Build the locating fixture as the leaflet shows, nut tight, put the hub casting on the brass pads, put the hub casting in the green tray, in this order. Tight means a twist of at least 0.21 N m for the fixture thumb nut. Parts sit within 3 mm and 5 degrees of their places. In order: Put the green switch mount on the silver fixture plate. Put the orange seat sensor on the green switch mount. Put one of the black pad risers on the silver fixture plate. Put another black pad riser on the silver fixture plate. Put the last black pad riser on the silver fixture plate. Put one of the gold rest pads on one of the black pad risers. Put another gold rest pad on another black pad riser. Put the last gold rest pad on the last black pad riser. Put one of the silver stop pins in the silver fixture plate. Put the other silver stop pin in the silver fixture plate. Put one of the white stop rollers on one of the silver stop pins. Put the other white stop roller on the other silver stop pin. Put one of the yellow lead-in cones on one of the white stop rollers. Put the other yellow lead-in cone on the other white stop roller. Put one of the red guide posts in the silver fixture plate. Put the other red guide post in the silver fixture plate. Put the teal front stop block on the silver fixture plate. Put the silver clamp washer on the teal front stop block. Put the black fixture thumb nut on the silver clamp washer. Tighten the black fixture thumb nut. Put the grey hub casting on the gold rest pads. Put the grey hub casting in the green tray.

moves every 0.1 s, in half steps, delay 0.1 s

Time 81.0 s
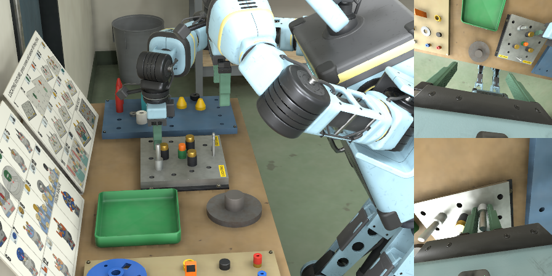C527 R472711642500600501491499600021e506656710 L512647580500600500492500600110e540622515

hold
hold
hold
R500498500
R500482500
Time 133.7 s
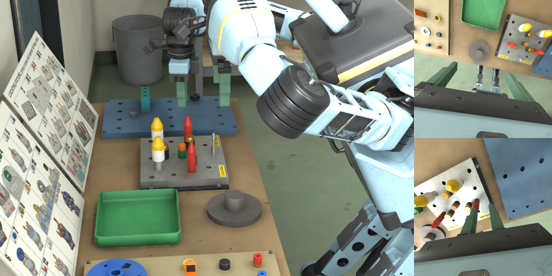C527 R487688657501600501512499599027e513641726 L512647580500600500492500600110e540622515

R472510551500538500504
R473510550500538500500
R473510550499538502500
R472510551499538502500
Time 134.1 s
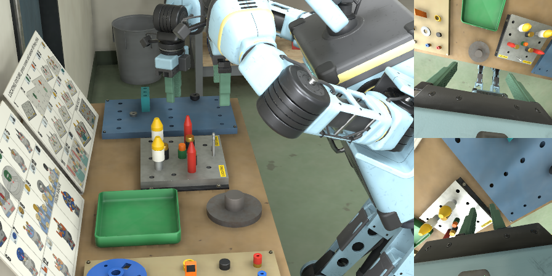C527 R481690668501600500540500592031e517643733 L512647580500600500492500600110e540622515

R472510551500538500505
R472508551502538501500
R472510551502538501500e515498520
R473510550500538500500
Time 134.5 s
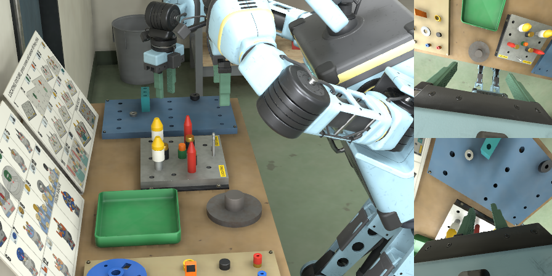C527 R475692679500600500564500576036e520645739 L512647580500600500492500600110e540622515

R475508551500538500500
R474510552500538500500
R472510551500538500500
R472510551500538500500
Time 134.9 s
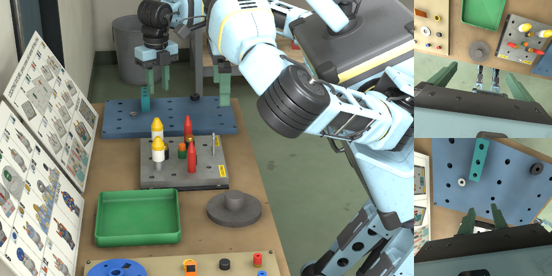C527 R469694690500600499584500555036e523646743 L512647580500600500492500600110e540622515

R472510551500538500500
R472510551500538500500
R473510550500536500500
R476514546500534500500
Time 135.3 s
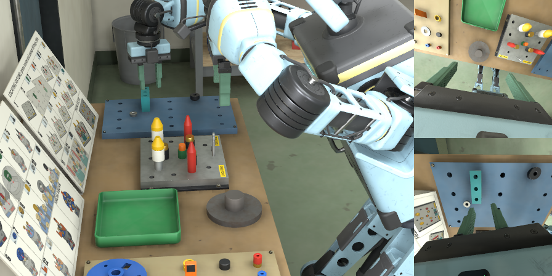C527 R463696701501600499596500528036e525647746 L512647580500600500492500600110e540622515

R479518539500528500500
R485520526502520501500
R491514513502512501500
R497506505
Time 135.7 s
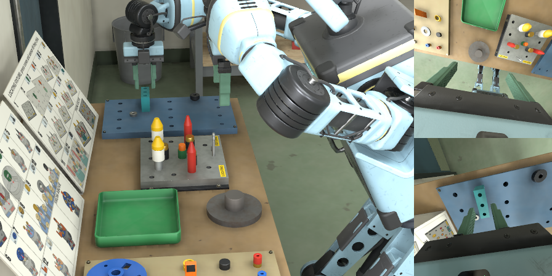C527 R459700709500600500600500510036e526649747 L512647580500600500492500600110e540622515

hold
hold
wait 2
R500514500
R502530501
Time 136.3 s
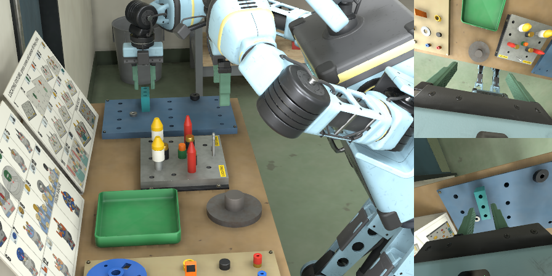C527 R459700709500600500600500509036e526649747 L512647580500600500492500600110e540622515

R502538501503500499500
R500536500
R501526498500500500500e500502500
R500516500
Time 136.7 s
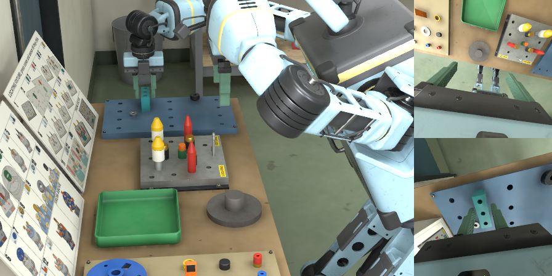C527 R459708709500600501600499509036e525652747 L512647580500600500492500600110e540622515

R500504500
hold
hold
R500500500500500500464
hold
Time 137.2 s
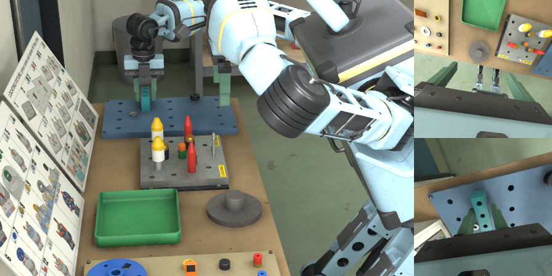C527 R460709709500600501600500509036e526652747 L512647580500600500492500600110e540622515

R500500500
hold
R501496498
R506482492
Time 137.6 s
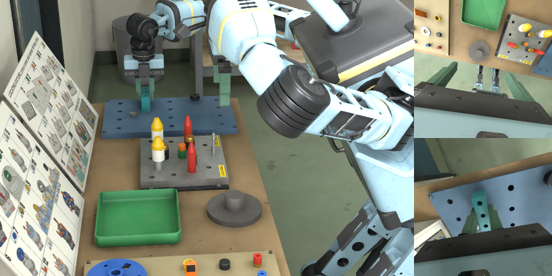C527 R460709709500600501600500509024e526652747 L512647580500600500492500600110e540622515

R512464479
R528456456
R543454430
R550456416
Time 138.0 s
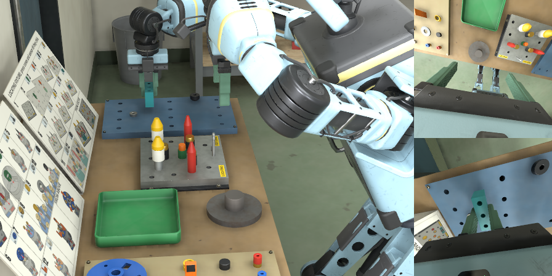C527 R464702702500600501600500509024e526650747 L512647580500600500492500600110e540622515

R554460413
R555462412e484474477
R555462412
R556462410
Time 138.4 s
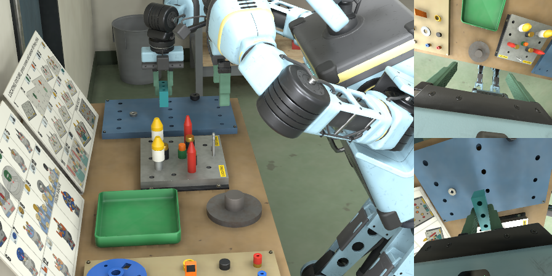C527 R476694683500600501600500509024e523645743 L511647580500600500492500600110e540622515

R556464410
R556468410
R556472410499498497500e472476449
R558480409e473476440
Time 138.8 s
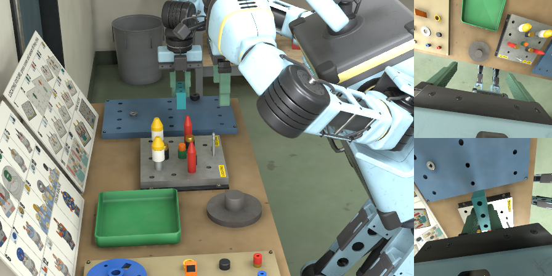C527 R488686663500600501600500509024e518640735 L512647580500600500492500600110e540622515

R557488406e472478435
R559494407e474478429
R558494409
R550504420
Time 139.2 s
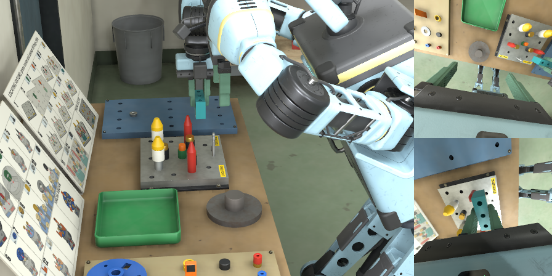C527 R500684643501600501600499509024e512635720 L511647580500600500492500600110e540622515

R538516437
R522526464
R508530488
R503520499
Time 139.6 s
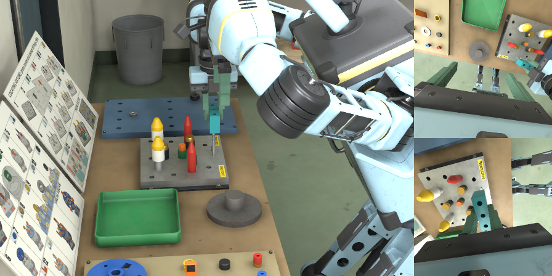C527 R507688632501600501600499510024e508635708 L512647580500600500492500600110e540622515

hold
hold
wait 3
R498500499
R498504499502502501500
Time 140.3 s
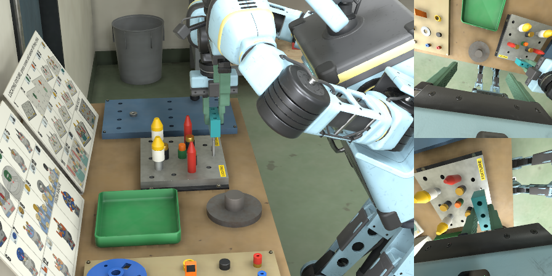C527 R508690632501600500600499510024e508636708 L512647580500600500492500600110e540622515

R499508497
R501510498
R500510500
R500510500
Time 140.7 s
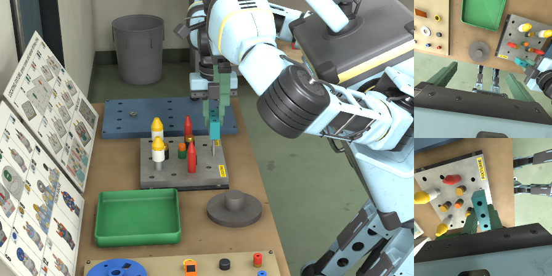C527 R507691631500600501600500509024e508637707 L512647580500600500492500600110e540622515

R500510500
R500510500
R500510500
R500510500
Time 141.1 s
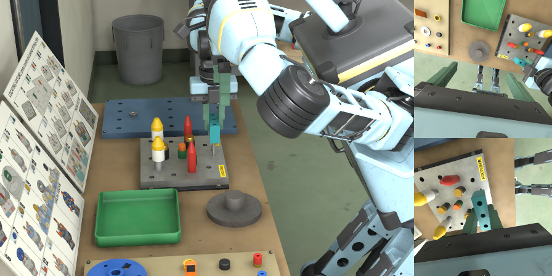C527 R507694632500600501600500509024e507638707 L512647580500600500492500600110e540622515

R500510500
R500510500
R500510500
R500510500
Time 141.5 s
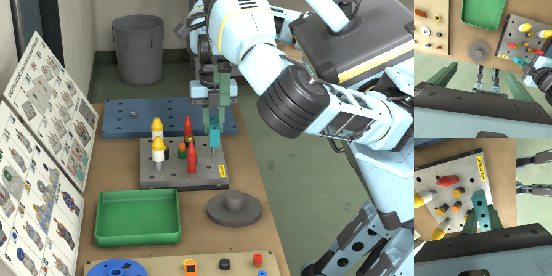C527 R507696632500600501600500509024e507640707 L512647580500600500492500600110e540622515

R500510500
R500510500
R500510500
R500510500
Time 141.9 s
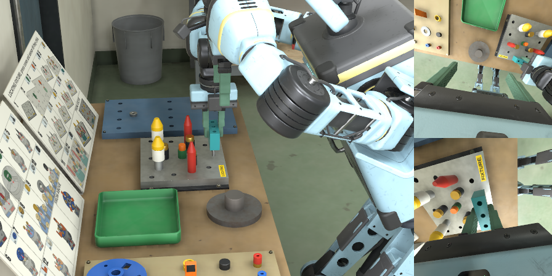C527 R507699632500600501600500509024e507641707 L512647580500600500492500600110e540622515

R500510500
R500510500
R500510500
R500510500e500500500
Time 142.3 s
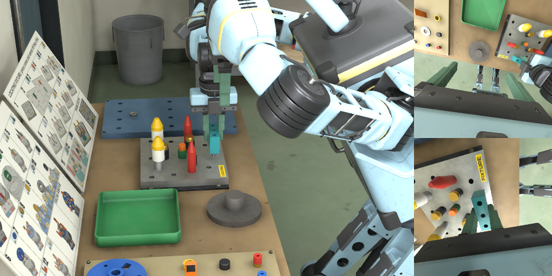C527 R507701632500600501600500509024e506642707 L512647580500600500492500600110e540622515

R500510500e500500500
R500508500
R500510500
R498510499
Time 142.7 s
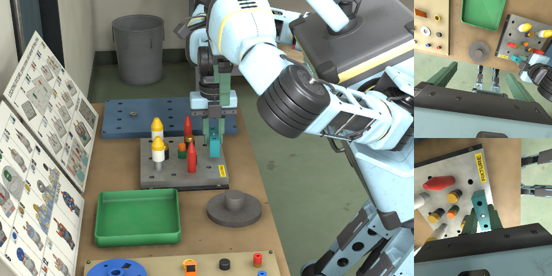C527 R507704632500600501600500509024e506643707 L512647580500600500492500600110e540622515

R500510500
R500510500
R500510500
R500510500
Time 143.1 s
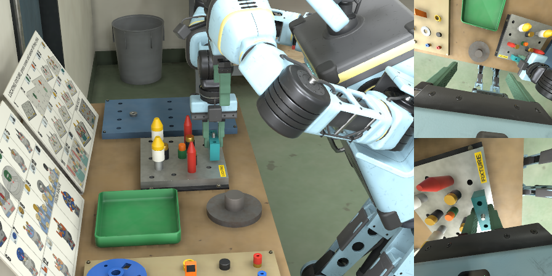C527 R507706632500600501600500509024e506644707 L512647580500600500492500600110e540622515

R498506499
R498502499
hold
hold
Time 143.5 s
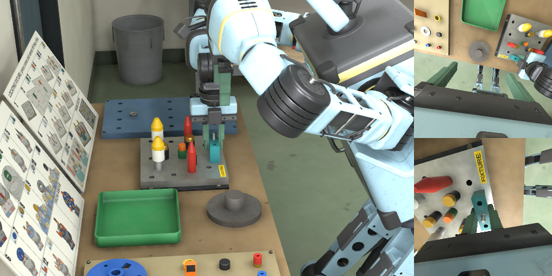C527 R508708632500600501600500509024e506645707 L512647580500600500492500600110e540622515

R500502500500500500515
R500502500500500500510
hold
hold
R500494500
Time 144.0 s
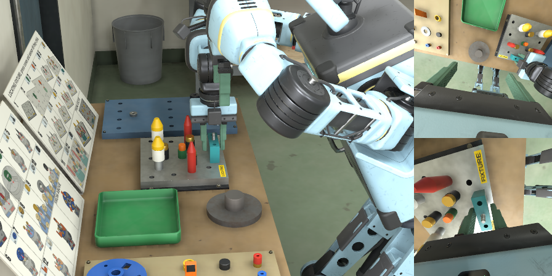C527 R507708632500600501600500509034e506645707 L512647580500600500492500600110e540622515

R500474500
R500452500
R498436503
R488432514
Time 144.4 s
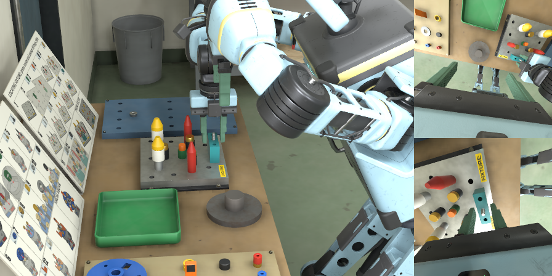C527 R507701632500600501600500509034e506643707 L512647580500600500492500600110e540622515

R466448535500494500500e514474533
R445470559500490500500e517488553
R434484576500488500500
R428494581500486500500
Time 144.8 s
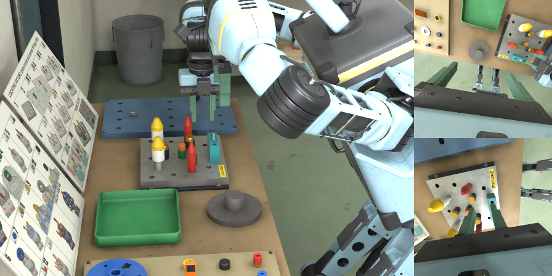C527 R499691641500600501599500514034e509638714 L512647580500600500492500600110e540622515

R425502582500486500500
R425510582500488500500
R426516583501488503500
R428522581501488503500e519514540
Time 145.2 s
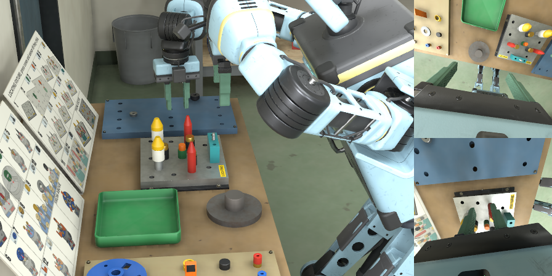C527 R483692659500600500597499523034e513641727 L512647580500600500492500600110e540622515

R428524581502488501500
R429524580502488501500
R429524580502486501500
R427524579502486501500
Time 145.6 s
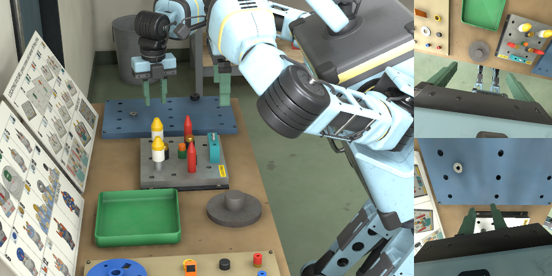C527 R467697677500600501595500532034e517645734 L512647580500600500492500600110e540622515

R432526575501488503500
R442528564499490502500
R460526545500492500500
R477522523502496501500
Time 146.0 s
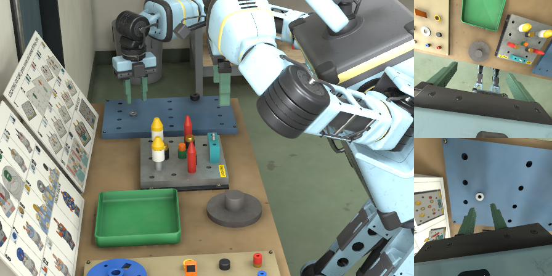C527 R453703692500600500591500541034e517649735 L512647580500600500492500600110e540622515

R490512508
hold
hold
hold
hold
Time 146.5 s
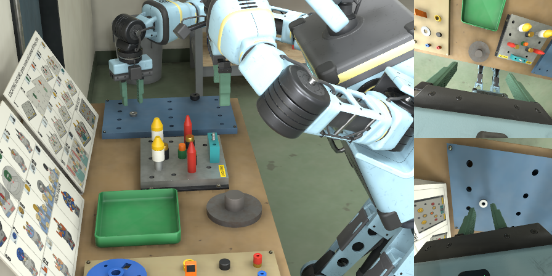C527 R451705694499600501591500542034e516651734 L512647580500600500492500600110e540622515

R503516499
R503530499498500499500
R502540501
R499536502
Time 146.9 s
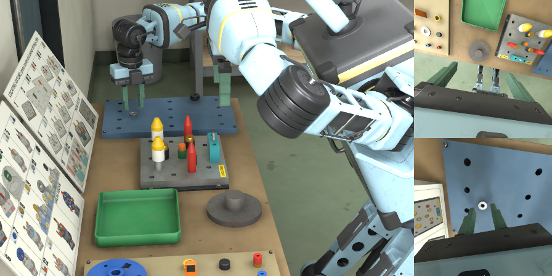C527 R452709694500600501591500542034e516652735 L512647580500600500492500600110e540622515

R500528500
R500514500
hold
hold
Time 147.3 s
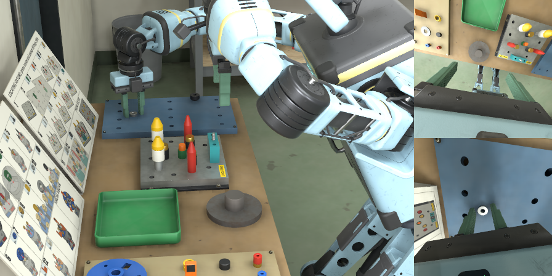C527 R452714694500600501591500542034e516655735 L512647580500600500492500600110e540622515

R500500500501500498466
hold
hold
hold
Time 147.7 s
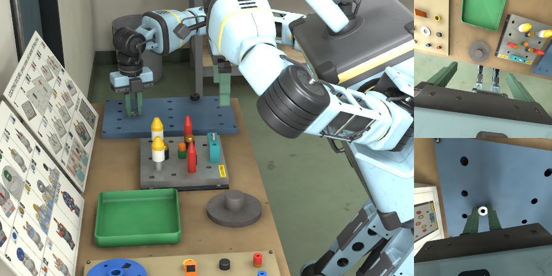C527 R452715694501600501591499542020e516655734 L512647580500600500492500600110e540622515

R501498498e502492501
R505484493499496502500
R513468485500492500500
R529460469500482500500
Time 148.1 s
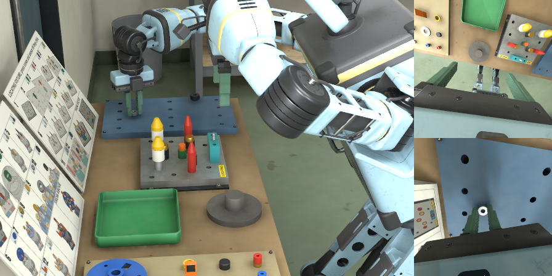C527 R453712693500600501590500543019e516653735 L511647580500600500492500600110e540622515

R543460452500472500500
R554464442500468500500
R557468437501466498500
R556468439501464498500
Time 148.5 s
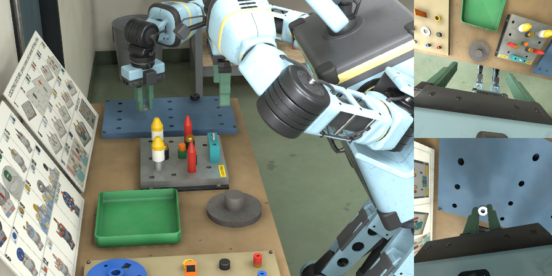C527 R462704682499600501579500561019e517650735 L512647580500600500492500600110e540622515

R554468438498464499500
R556470436498464499500e495480487
R557470437498464499500
R556468439500464500500
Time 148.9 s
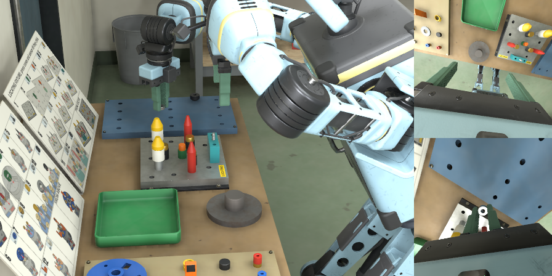C527 R474697668499600501560500580019e516646733 L512647580500600500492500600110e540622515

R554470438501464498500
R553474440501466498500
R551482443499468497500
R551490443498466499500
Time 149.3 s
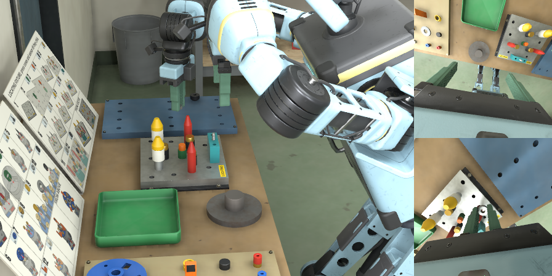C527 R486691655500600501537499593019e513643727 L512647580500600500492500600110e540622515

R555496441500466500500e485486461
R557502437500466500500
R556506436500466500500
R552510441500468500500
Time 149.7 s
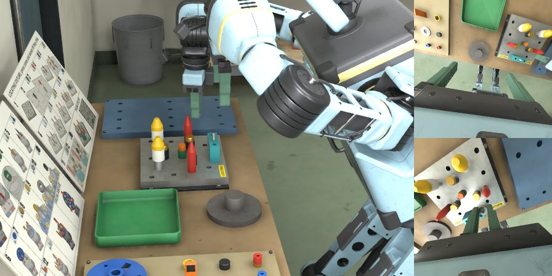C527 R498690642500600501511499599019e510640719 L512647580500600500492500600110e540622515

R547512449500472500500
R532518464498480499500
R520520477498488499500
R508514491500494500500
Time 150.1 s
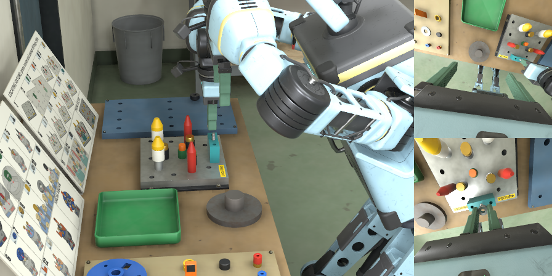C527 R507694632500600501493499600019e507641709 L512647580500600500492500600110e540622515

hold
R500500500
hold
R500500500
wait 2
R500502500
R500506500
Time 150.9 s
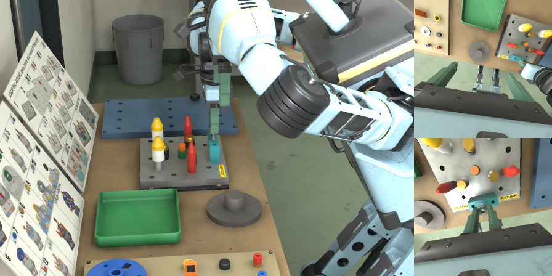C527 R508695632499600501491499600019e507642708 L512647580500600500492500600110e540622515

R501510498
R501512498
R500512500
R500512500
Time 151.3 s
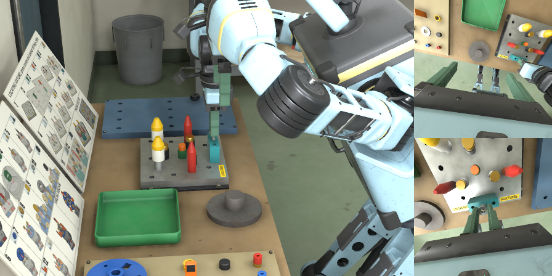C527 R508697632499600501491499600019e506643708 L512647580500600500492500600110e540622515

R500512500
R500510500
R500510500
R500512500
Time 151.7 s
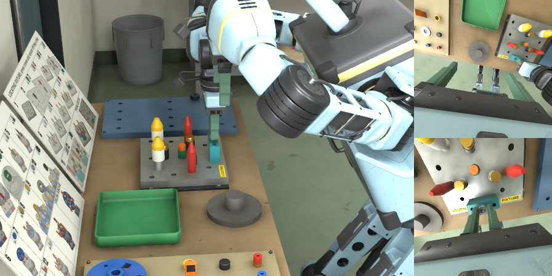C527 R508699632500600501491499600019e506645708 L512647580500600500492500600110e540622515

R500512500
R500510500
hold
hold
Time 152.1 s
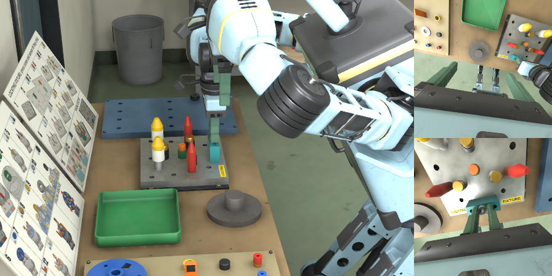C527 R508701632499600501491499600019e506646708 L512647580500600500492500600110e540622515

R500500500
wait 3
R500500500500500500515
R500500500500500500509
hold
hold
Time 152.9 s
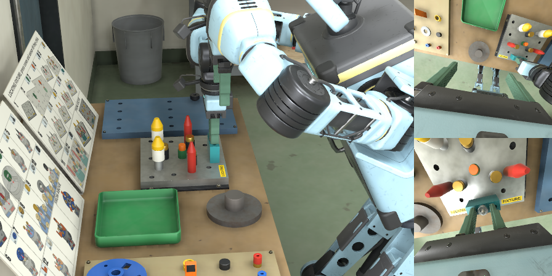C527 R508701632499600501491499600031e506646708 L512647580500600500492500600110e540622515

R500496500
R500480500
R501462503
R498460518
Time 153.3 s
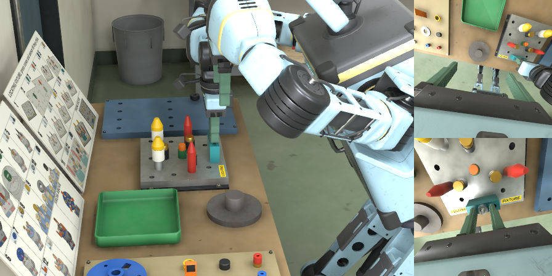C527 R508700632500600501491499600028e506645708 L512647580500600500492500600110e540622515

R493468542
R488486574501500498500
R485500596499500497504
R484510608e542514601
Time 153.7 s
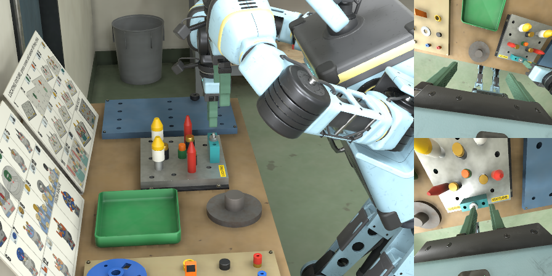C527 R506693640500600501491499600028e509643716 L512647580500600500492500600110e540622515

R484514608500500500505e551512603
R486514606e557514597
R486514606502500501503e561516588
R484514608e566520581
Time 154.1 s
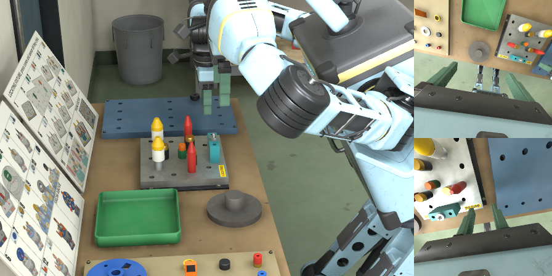C527 R503696664500600500491500600037e519646738 L512647580500600500492500600110e540622515

R484514608e569520573
R483512607e574514570
R483514607e571514558
R483512607e570512550
